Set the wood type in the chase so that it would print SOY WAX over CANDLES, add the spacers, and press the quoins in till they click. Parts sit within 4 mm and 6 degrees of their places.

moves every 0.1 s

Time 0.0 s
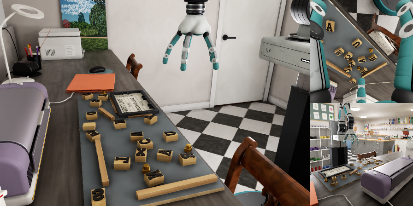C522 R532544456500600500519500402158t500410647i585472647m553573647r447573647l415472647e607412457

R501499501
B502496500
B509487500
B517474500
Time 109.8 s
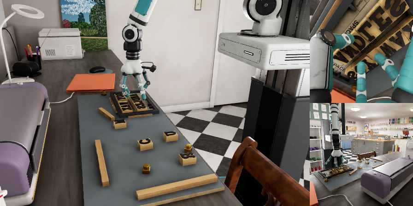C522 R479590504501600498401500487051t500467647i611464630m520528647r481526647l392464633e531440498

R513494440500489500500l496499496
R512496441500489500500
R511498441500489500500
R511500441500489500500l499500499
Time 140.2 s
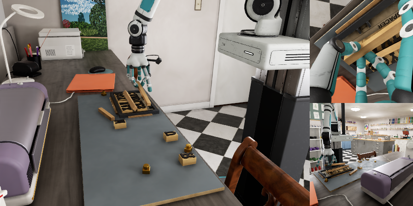C522 R482587527500600500405500470013t500484646i589471645m508511646r492511646l411471645e535439509

R502505500
R501507500
R501510500
R501511500m502493497r497493498
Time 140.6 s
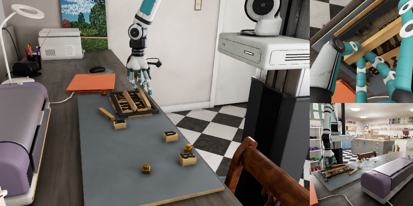C522 R482591527500600500405500470013t500484646i589471645m508511646r492511646l411471645e533441510

R501510500
R501508500
R501507500
R501504499
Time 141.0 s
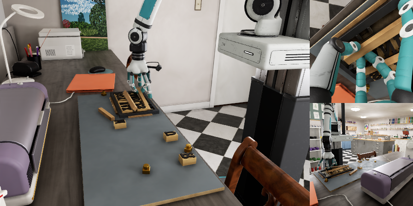C522 R482595527500600500405500470014t500484646i589471645m508511645r491511646l411471645e531444510

R501502498
hold
hold
hold
R501500500t500506497m501497499r499497499
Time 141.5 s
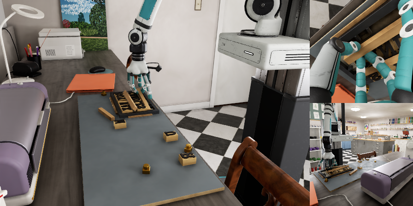C522 R482595526500600500405500470014t500484646i589471645m508511645r491511646l411471645e530444510

Rt500501500m500499500r501500500
Rt500499500m500501500r500501500
Rm501501500r499501500
Rt500500499r498501500
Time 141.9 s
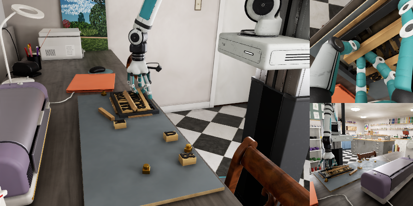C522 R482595526500600500405500470016t500482647i589471645m509512645r491512645l411471645e530444510

Rt500500499m502501500r498502500
hold
Rm502501500
hold
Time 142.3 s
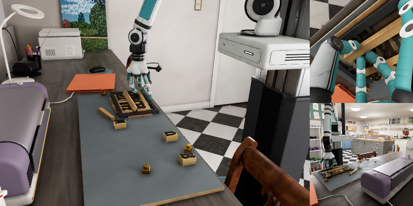C522 R482596526500600500405500470018t500481646i589471645m510513645r490513645l411471645e530444510

Rm501501500r499501501
hold
Rr498501501
Rm499500500
R501498500t500499500m500501500r497503501
R501495500
R499492496i506498497m501501501r498503501l494498497
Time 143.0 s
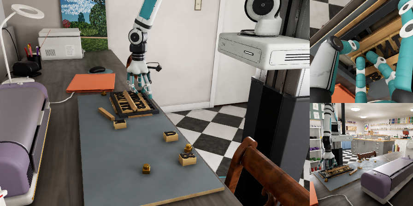C522 R482595526500600500405500470021t500481646i589471645m510514645r487515646l411471645e531444510

R495490490500498500500t500499500i513496492m501502501r500502500l487496493
R489489480500496500500t500499501i516495491m502502501l487496492
R483489470500494500500i515495490m501502501r501501500l487496492
R479490462500493500500t500499501i512496491l488496491
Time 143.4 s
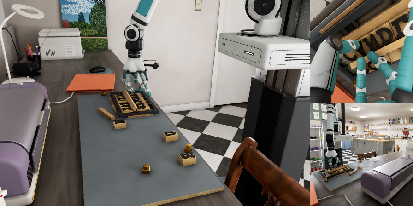C522 R478591518500600500406500465024t500480647i605466636m512516646r487516646l398467638e531442505

R477493458499492500500t500499500
R476496457499492500500i504499497l493497494
R475500456500492500500i504499497
R475503456500491500500i504499496
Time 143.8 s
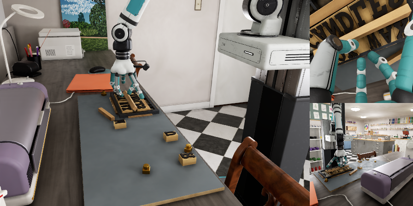C522 R467589500500600500411500454026t500479647i609464632m512517647r488517646l388464630e527444494

R475506456499491500500i503499497
R477508459499492500500i503499497
R480508464499493501500
R484506471499494501500
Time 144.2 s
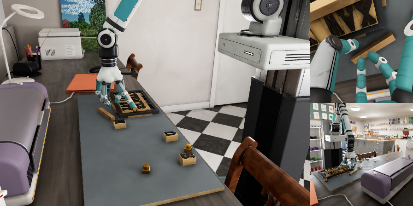C522 R456593482501600500418501443026t500479647i610464632m512517647r488517646l387463629e522452485

R489504480500496501500i503499497
R494502489500498500500i503499497
hold
hold
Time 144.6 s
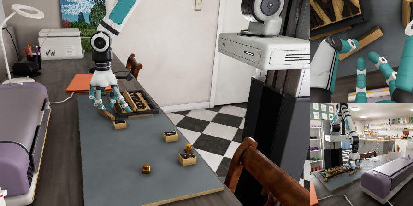C522 R453594476501600500420501440026t500479647i611464631m512517647r488517646l387463629e520455481

hold
hold
R500499501
R500499502
hold
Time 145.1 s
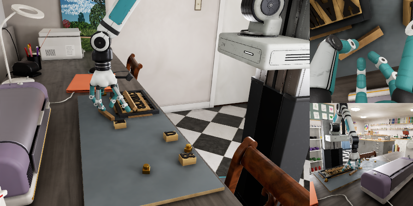C522 R453594476501600500420500440026t500479647i611464631m512517647r488517646l387463629e520455482

hold
hold
R501509500
R502518500500500501500
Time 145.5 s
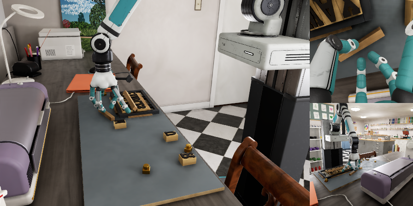C522 R453597476500600500420500440026t500479647i611464631m512517647r488517646l387463629e519456482

R502517500
R501510500t500502500i502500498m499498500r501499500
R501504501t500505500m497496500r503496500
R501502501
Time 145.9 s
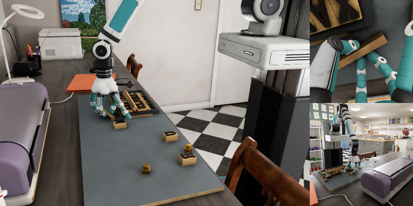C522 R453601476500600500420500440021t500482647i611464631m511515647r489515647l387463629e518459481

Rt500505500i502499498m497496500r503496500
Rt500505500m497496500r503496500
Rt500501499m499498499r501499499
Rt500504497i500500499m498496497r502497498l501501501
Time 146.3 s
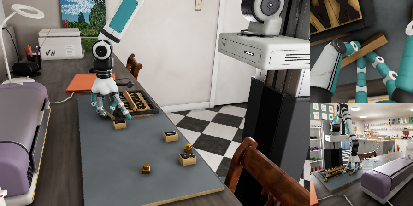C522 R453601476500600500420500440016t500483647i611464631m509513647r491513647l387463629e517459481

Rt500506496i496501503m497495496r502496497l505502504
R500493501t500507497i494502505l506502506
R501486501i495502504m498496498l506502505
R501480500l506502505
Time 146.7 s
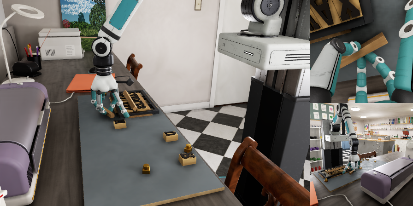C522 R453598476500600500420500440015t500484647i602467639m508512646r491513646l394465635e518457481

R501477502500501500500i499500500l506502505
R502481509500507500500m499495498r501496498l506502504
R504486518500516500500
R507489530499527499500
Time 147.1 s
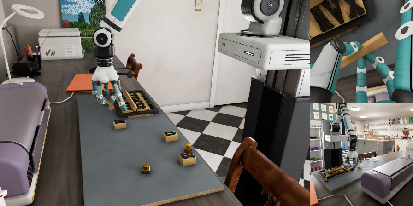C522 R454590481500600500411500454015t500484647i598468641m508512646r491513646l400468640e522452484

R508489539499537500500i504499497l504501502
R509492547500543500500l505502503
R510494550500546499500
R511498551500548499500
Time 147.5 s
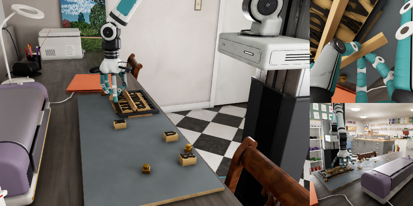C522 R458587501500600499402500518015t500484647i598468642m508512646r491513646l405469642e524448494

R511502551501548500500
R511505551501548500500
R510507550500547500500
R509508546500543500500
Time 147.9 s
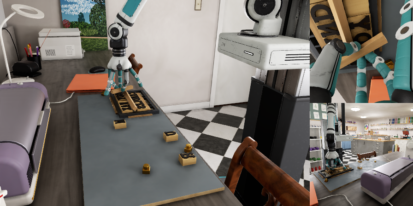C522 R462590523500600499438501578015t500484647i598468642m508512646r491513646l405470642e525449505

R508508539501537500500
R507506528501527500500
R505503518500517500500
R502501508500508500500m499495498r500495499l501500501
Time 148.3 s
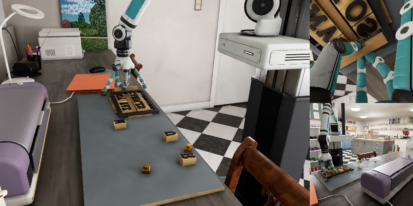C522 R464593534500600499469501595015t500484647i598468642m508512646r491513646l405470642e526451513

R501500502
R501499500501500500500
hold
Rm500495498l499500499
R501499499
hold
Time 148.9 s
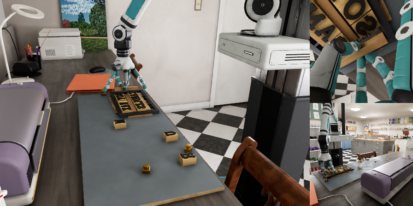C522 R464593534500600500470500595015t500484647i598468642m509512646r491512647l406470643e526452513

R501499499t500507496l501500500
R501499498
hold
hold
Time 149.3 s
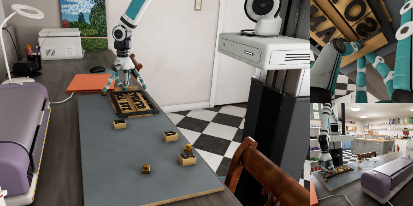C522 R464593534500600500470500595015t500484647i598468642m509512646r491512647l407470643e526452512

hold
R501502501
R501506501
R501509501
R501508500
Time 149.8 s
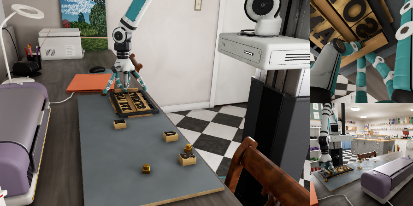C522 R464596534500600500470500595015t500484647i598468642m509512646r491512647l407470643e525453513

R501505499
R501502498
R502501496
R503500495t500505498i504499498m500496499r500496498
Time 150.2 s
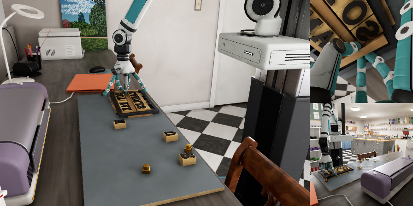C522 R465597533500600500470500595014t500485646i598468642m509512647r491512647l407470643e524454513

Rt500501499i501500499m500499499r500499499
Rt500499500i499500500m500500499r499500500
Rt500499500i498501501m501500500
Rt500499500i497501502m501500500r499500500
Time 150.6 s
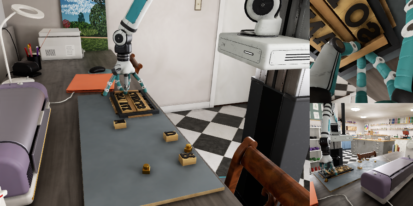C522 R465597533500600500470500595016t500484646i597468641m509513646r491513647l407470643e524454512

Rt500498500i499500501m501501500r499501500
Rt500496500i499500501m502502500r498503500l499500499
Rm503503500r497503500
Rt500496501i501500500m502502500r498502500
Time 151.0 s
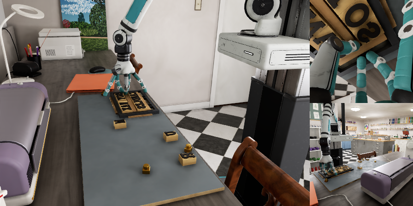C522 R465597533500600500470500595021t500481646i596469642m510515647r489515647l406470642e524454512

Ri502500499m501501500
Ri502499499
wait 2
R501493500t500494501i507498495m502503500r498502500l494498497
R499487500500499500500i506498496l488496493
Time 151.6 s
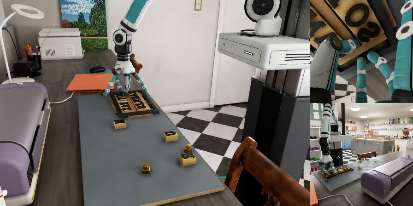C522 R465596532500600500470500595026t500478647i598468641m512516647r488516647l405469642e525453512

R492486501500495501500t500497500i510497492l489496493
R482490503500490501500t500501499i506498495m501501500l489496492
R469493506500483500500i506498495l491497493
R459496507500478500500i507498493
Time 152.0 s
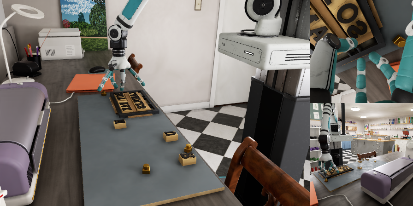C522 R457592534500600500456500590031t500476647i606465635m513519646r486518647l391465633e523455512

R458501507500476500500t500501500
R461504507500478500500i505499496l499500499
R471504505500483501500i503499498
R481503503500489501500
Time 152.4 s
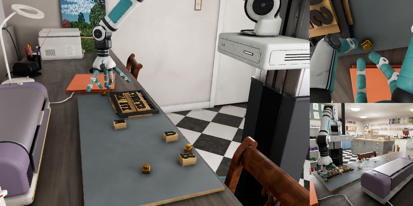C522 R440594537500600500430501571030t500477646i613463629m513519646r486518647l388464630e517468513

R491501502500495501500
hold
hold
hold
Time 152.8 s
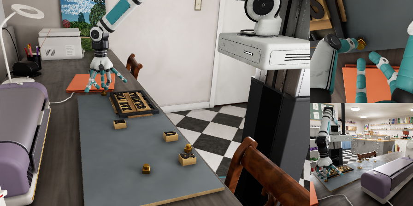C522 R438594537500600499427500568030t500477646i613463629m513519646r486518647l388464630e516471513

hold
hold
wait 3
R502500500500504500500
R502503499501507500500
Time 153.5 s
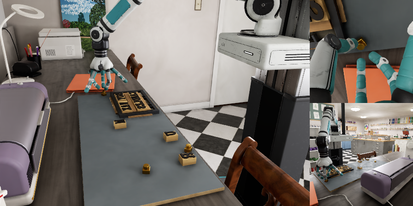C522 R438594538500600500430500571030t500477646i613463629m513519646r486518647l388464630e516470513

R502507499501506500500
R502510499
R501510500
R501507500t500502500m499499500r502498500
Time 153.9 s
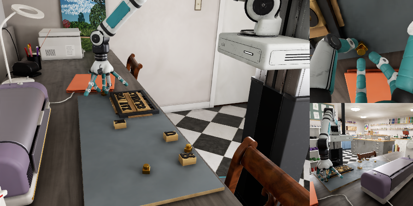C522 R438599537500600500432500574030t500477646i613463629m513519646r486518647l388464630e516473513

R501503500t500505500m497496500r504495500
R501501500t500508500m495493500
Rt500505500r504495499
Rt500505500r504495499
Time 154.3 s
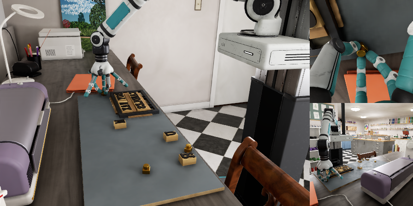C522 R438600537500600500432500574017t500483647i613463629m509513647r490514647l388464630e515474513

Rt500502500m500499500r501498499
Rt500504498i498500501m499498498r502497498l502500502
R501499499i496501503l505501505
R501494499t500505497i495502504m498496498r503496498l506502505
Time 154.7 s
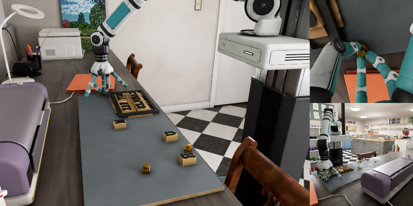C522 R438599537500600500432500574014t500485646i610464632m509512646r491512646l390464632e515474513

R501488499t500504498i494502505
R501481500i495502504m497496499l504501503
R503478499499499500500t500503499i495502504l505501503
R510481495499495500500i494502504m497497498l505502504
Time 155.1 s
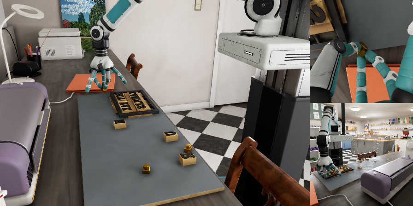C522 R439592537500600500431500573013t500485646i604466636m509512647r492512646l396466637e517469513

R518486489500490500500
R530488480501484500500i496501503l503501502
R540488474500479499500
R547490470500475499500
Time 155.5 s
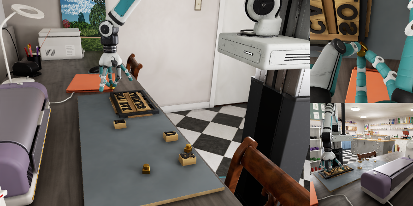C522 R453587528500600500415500552013t500485647i600468639m509512647r491512646l400468639e522455509

R550493467500473500500
R552498466500472500500
R553502466500471499500
R553505467499471499500
